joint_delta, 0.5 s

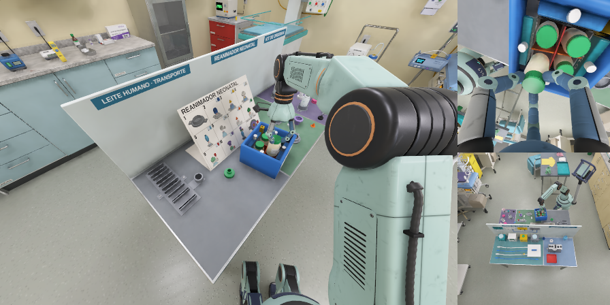R joints -8 28 67 -3 87 54, 511 62 168, -21 -5 -98, 69 -72 -11, 33, tips 0 -25 145, 22 12 145, -21 12 145. Torso joints 174. Base. Head 5 50. Camera 56 216 600, 64 5 -76, 8 -100 0

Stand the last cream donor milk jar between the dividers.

R498518525500456504485t501514494i482487489m516490492 B500500500
